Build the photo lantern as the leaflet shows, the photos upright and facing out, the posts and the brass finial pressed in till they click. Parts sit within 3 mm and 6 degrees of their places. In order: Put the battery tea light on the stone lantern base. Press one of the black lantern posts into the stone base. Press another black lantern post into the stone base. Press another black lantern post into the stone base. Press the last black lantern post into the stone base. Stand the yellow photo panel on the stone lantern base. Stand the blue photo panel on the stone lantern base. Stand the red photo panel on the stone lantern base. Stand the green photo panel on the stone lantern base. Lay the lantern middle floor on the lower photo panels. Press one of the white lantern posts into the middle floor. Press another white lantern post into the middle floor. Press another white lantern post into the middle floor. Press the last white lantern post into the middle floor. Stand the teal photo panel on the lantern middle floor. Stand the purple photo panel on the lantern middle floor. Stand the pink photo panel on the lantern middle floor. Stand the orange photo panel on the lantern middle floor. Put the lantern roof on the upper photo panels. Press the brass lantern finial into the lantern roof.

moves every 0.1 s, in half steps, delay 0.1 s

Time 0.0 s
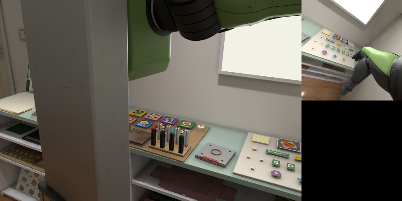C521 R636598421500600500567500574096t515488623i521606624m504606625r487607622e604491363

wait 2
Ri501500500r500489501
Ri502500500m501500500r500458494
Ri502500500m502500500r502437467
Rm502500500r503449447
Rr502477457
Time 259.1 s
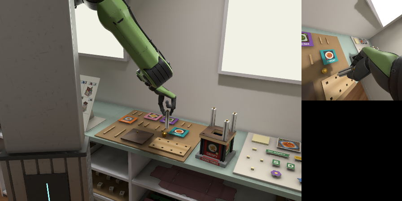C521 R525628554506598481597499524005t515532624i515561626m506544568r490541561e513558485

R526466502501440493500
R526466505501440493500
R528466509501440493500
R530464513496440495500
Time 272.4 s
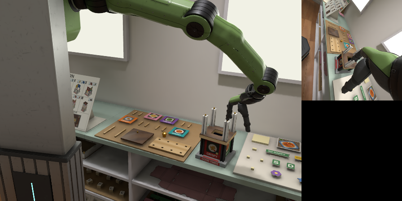C521 R585608483510599507462497593093t515492624i523597627m506602625r490540566e538515456

B500500501
B500500507
B500500518
B500500532
R500500504 B500500545
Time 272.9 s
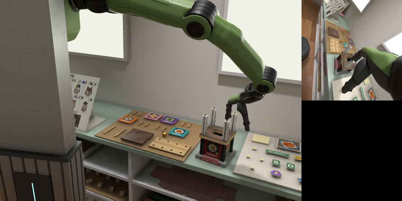C521 R585608489509599507459497591093t515492624i523597627m506602625r490540566e539515462

R499500506 B500500556
B500500565
R498498504 B500500571
B500500575
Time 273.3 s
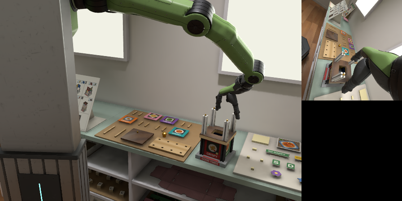C521 R580608518508599509444497583093t515492624i523597627m506602625r490540566e539515485

B500500576
B500500576
B500500573
B500500567
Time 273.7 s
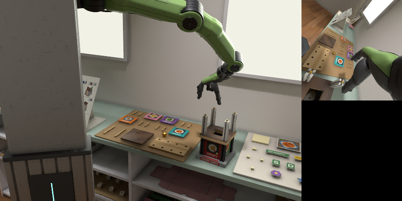C521 R568608550506599510429497570093t515492624i523597627m506602625r490540566e536515506

B500500559
R500500497 B500500549
B500500538
R502500496 B500500525
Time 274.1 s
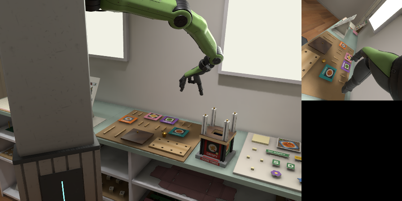C521 R550608578504599511417497555093t515492624i523597627m506602625r490540566e527515530

B500500512
R502500496
hold
hold
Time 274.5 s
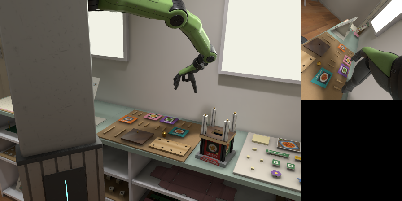C521 R547608582504599511415497552093t515492624i523597627m506602625r490540566e526515532

hold
hold
R500502500
R500510500e500510500
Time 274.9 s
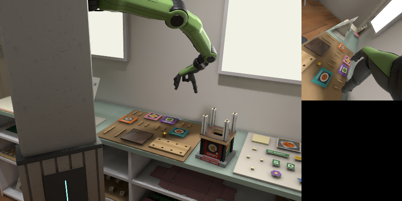C521 R547608582504599511415497552093t515492624i523597627m506602625r490540566e526515532

R500522500e500522500
R500534500e500536500
R500546500e499542498
R500556500e501548497
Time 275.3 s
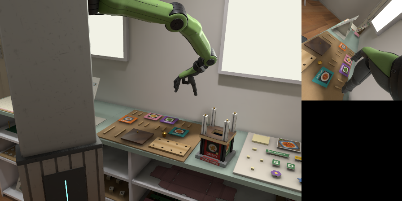C521 R547613582504599511415497552093t515492624i523597627m506602625r490540566e526520532

R500556500e500548496
R501550502e499546498
R501548502e500544500
R501546502e500544500
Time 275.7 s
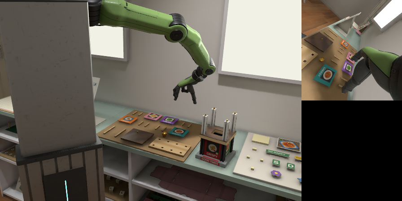C521 R547625582505599512415498553093t515492624i523597627m506602625r490540566e526532531

R501546502e500544500
R503548501e500544500
R503548501e500546500
R501546502e500544500
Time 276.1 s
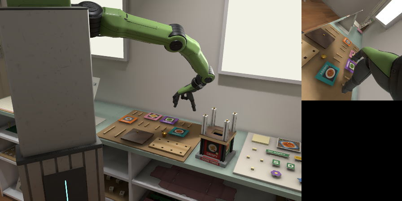C521 R547635582505599512415498553093t515492624i523597627m506602625r490540566e526542531

R501546502e500544500
R501544502e500544500
R503536501e499542503
R501522502e499528503
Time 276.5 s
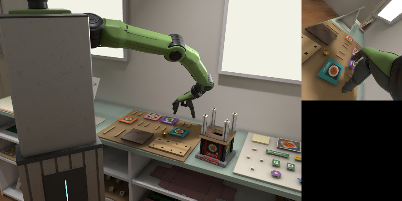C521 R547644582504599512415498553093t515492624i523597627m506602625r490540566e526550532

hold
hold
hold
R499500498
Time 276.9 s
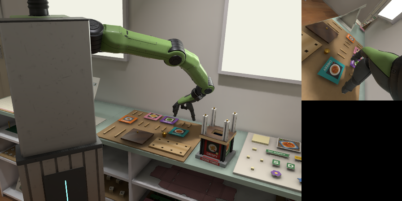C521 R547646582504599511415497552093t515492624i523597627m506602625r490540566e526553532

hold
R498506501502500499500
R493524504508502495500
R487544506515504490500
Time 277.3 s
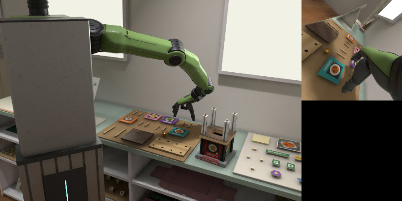C521 R547649583505599514415497553093t515492624i523597627m506602625r490540566e526554531

R486560504522504486500
R489564502525504484500
R494552499522502486500
R496536498517500489500
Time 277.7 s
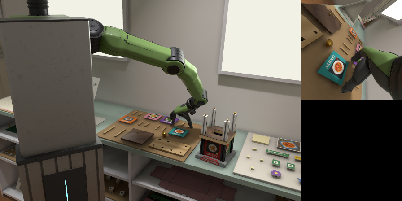C521 R545661584516594529416497555093t515492624i523597627m506602625r490540566e525563524

R499524498512500492500
R499518498509500496500
R500510500
R500504500502500499500
